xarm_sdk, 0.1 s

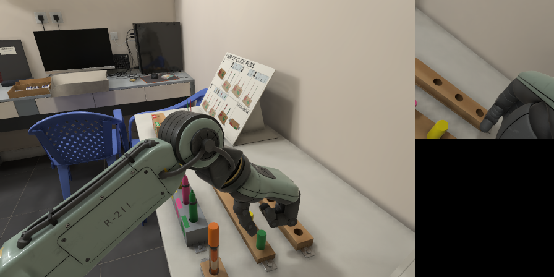R 510 352 78, 7 3 -100, 92 39 7, 16, tips 19 32 148, 21 81 150, 8 52 89, -13 48 79. Camera 435 -18 450, -7 89 -45, 100 7 -2
arm.set_servo_cartesian([509.8, 351.5, 77.7, 175.7, 0.0, 113.0])
arm.set_gripper_position(116)
arm.move_thumb(19.2, 31.9, 148.1)
arm.move_index(20.6, 81.3, 150.0)
arm.move_middle(8.2, 52.2, 89.0)
arm.move_ring(-13.3, 48.4, 79.3)

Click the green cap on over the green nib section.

arm.set_servo_cartesian([509.3, 350.9, 75.2, 175.5, 0.0, 112.9])
arm.set_gripper_position(117)
arm.move_thumb(19.3, 32.0, 148.2)
arm.move_index(20.5, 81.1, 150.0)
arm.move_middle(8.2, 52.3, 89.2)
arm.move_ring(-13.5, 49.0, 79.1)
